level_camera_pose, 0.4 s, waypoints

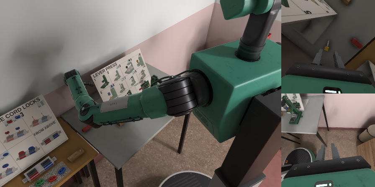R 663 875 1208, -59 74 31, 47 0 88, 21. L -337 975 982, 16 98 7, -22 10 -97, 38. Base. Camera 1081, 0 68 74, 100 -1 0
R666719552441574531547500588021 L416744496516598507478510403038 B500500500

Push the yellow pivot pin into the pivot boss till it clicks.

L413751500504599510468511406038
